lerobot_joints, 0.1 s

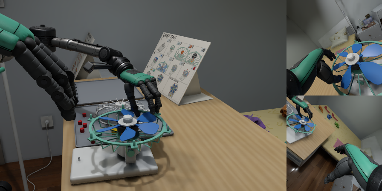R joints 107 79 -51 126 -80 90 -154, 420 -239 322, 0 0 -100, 91 42 0, 96, tips 15 -12 123, 21 106 124, 4 106 125, -13 107 122, -28 104 102. L joints 100 76 -92 113 108 -24 -24, 568 186 139, 29 -32 -90, -63 65 -43, 62, tips 15 -8 124, 23 -85 125, 7 -85 125, -10 -40 66, -21 -39 59. Torso joints 159. Base. Camera 574 -510 442, -2 94 -34, 100 2 -1
{"right_j1.pos": 106.8, "right_j2.pos": 78.7, "right_j3.pos": -51.2, "right_j4.pos": 125.7, "right_j5.pos": -80.0, "right_j6.pos": 89.6, "right_j7.pos": -154.4, "right_grip.pos": 100, "right_thumb_x.pos": 15.0, "right_thumb_y.pos": -12.1, "right_thumb_z.pos": 123.1, "right_index_x.pos": 21.1, "right_index_y.pos": 105.7, "right_index_z.pos": 124.2, "right_middle_x.pos": 4.0, "right_middle_y.pos": 106.4, "right_middle_z.pos": 125.3, "right_ring_x.pos": -12.5, "right_ring_y.pos": 106.7, "right_ring_z.pos": 121.6, "right_little_x.pos": -28.1, "right_little_y.pos": 104.4, "right_little_z.pos": 102.2, "left_j1.pos": 99.5, "left_j2.pos": 76.1, "left_j3.pos": -91.5, "left_j4.pos": 112.7, "left_j5.pos": 108.5, "left_j6.pos": -24.3, "left_j7.pos": -23.5, "left_grip.pos": 65, "left_thumb_x.pos": 15.1, "left_thumb_y.pos": -7.8, "left_thumb_z.pos": 124.2, "left_index_x.pos": 23.5, "left_index_y.pos": -85.1, "left_index_z.pos": 125.2, "left_middle_x.pos": 6.6, "left_middle_y.pos": -85.2, "left_middle_z.pos": 124.9, "left_ring_x.pos": -9.8, "left_ring_y.pos": -40.1, "left_ring_z.pos": 65.7, "left_little_x.pos": -21.1, "left_little_y.pos": -39.0, "left_little_z.pos": 59.5, "t1.pos": 158.7, "forward.pos": 0.0, "left.pos": 0.0, "turn_left.pos": 0.0}

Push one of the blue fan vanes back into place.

{"right_j1.pos": 106.8, "right_j2.pos": 78.7, "right_j3.pos": -51.2, "right_j4.pos": 125.7, "right_j5.pos": -80.0, "right_j6.pos": 89.6, "right_j7.pos": -154.4, "right_grip.pos": 100, "right_thumb_x.pos": 14.9, "right_thumb_y.pos": -12.0, "right_thumb_z.pos": 123.1, "right_index_x.pos": 21.1, "right_index_y.pos": 105.6, "right_index_z.pos": 124.3, "right_middle_x.pos": 3.9, "right_middle_y.pos": 106.3, "right_middle_z.pos": 125.3, "right_ring_x.pos": -12.6, "right_ring_y.pos": 106.7, "right_ring_z.pos": 121.6, "right_little_x.pos": -28.2, "right_little_y.pos": 104.3, "right_little_z.pos": 102.2, "left_j1.pos": 99.5, "left_j2.pos": 76.8, "left_j3.pos": -91.6, "left_j4.pos": 113.6, "left_j5.pos": 107.8, "left_j6.pos": -24.2, "left_j7.pos": -22.9, "left_grip.pos": 65, "left_thumb_x.pos": 15.4, "left_thumb_y.pos": -8.1, "left_thumb_z.pos": 124.1, "left_index_x.pos": 23.4, "left_index_y.pos": -85.1, "left_index_z.pos": 125.1, "left_middle_x.pos": 6.6, "left_middle_y.pos": -85.3, "left_middle_z.pos": 124.9, "left_ring_x.pos": -9.8, "left_ring_y.pos": -39.8, "left_ring_z.pos": 65.0, "left_little_x.pos": -20.5, "left_little_y.pos": -39.2, "left_little_z.pos": 58.7, "t1.pos": 158.7, "forward.pos": 0.0, "left.pos": 0.0, "turn_left.pos": 0.0}
